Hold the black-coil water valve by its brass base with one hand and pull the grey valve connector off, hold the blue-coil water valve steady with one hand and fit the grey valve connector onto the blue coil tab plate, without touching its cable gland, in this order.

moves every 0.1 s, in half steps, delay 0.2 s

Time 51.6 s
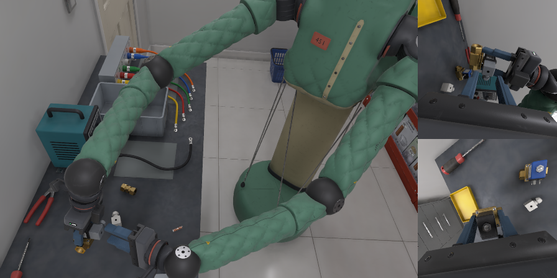C548 R430694340481596479516524596045e468652476 L447687340408512539498403525038e608693380

L506494499
L506494499
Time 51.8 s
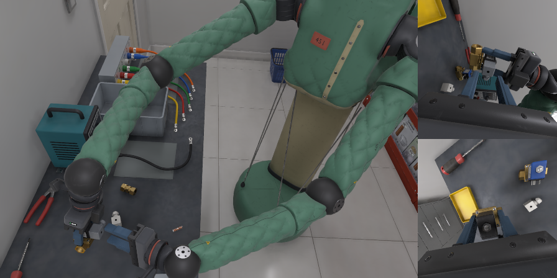C548 R429694340481596479516524596045e468652476 L447687340408512539498403525038e608693380

hold
hold
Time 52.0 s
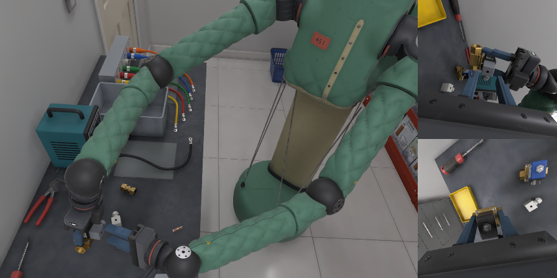C548 R430694340481596479515524596045e468652476 L447687339408512538498403525038e609693380

L490496501
L476498505498500502500
L469498507
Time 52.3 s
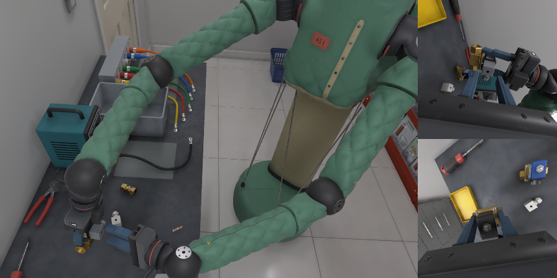C548 R430694340481596479515524596045e468652476 L447687339408512538498403525038e609693380

L470498505
L478496504500500500500
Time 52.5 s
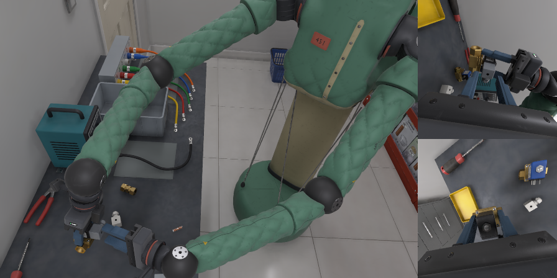C548 R430694340481596479515524596045e468652476 L444687340408511539499403525038e606691381

L486496503
L496496500
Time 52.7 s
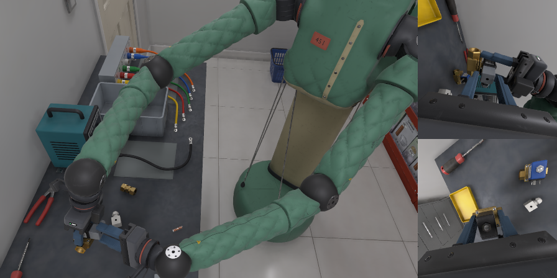C548 R429694340481596479515524596045e468652476 L440688340408511539499403525038e602689381

hold
hold
